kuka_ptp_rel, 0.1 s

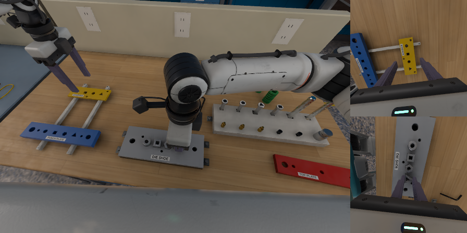R joints 84 15 -87 118 85 -94 18, 309 -6 46, 0 0 -100, 99 -10 0, 26. L joints 111 51 -118 75 -74 82 -76, 536 388 88, 0 0 -100, 99 -10 0, 80. Torso joints 341. Camera 141 3 448, 56 2 -83, 4 -100 0

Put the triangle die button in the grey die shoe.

R: PTP_REL {A1 -0.45, A2 0.08, A3 -0.49, A4 -0.05, A5 -0.65, A6 0.35, A7 -0.12}
R: GRIP(0.0)
L: PTP_REL {A1 -0.04, A2 -0.05, A3 0.00, A4 -0.08, A5 0.02, A6 0.00, A7 -0.03}
